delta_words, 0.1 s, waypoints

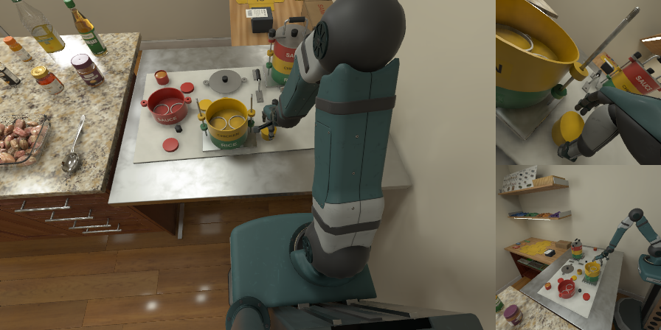R 79 705 530, 0 100 0, -15 0 99, 69, tips 15 5 125, 24 88 126, 6 89 125. Base. Head -4 62. Camera 764, 0 88 47, 100 0 0

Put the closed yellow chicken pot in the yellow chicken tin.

R down 5 tipaway 1 close 9t500504500i500496500m500495500 B500500500 E504496
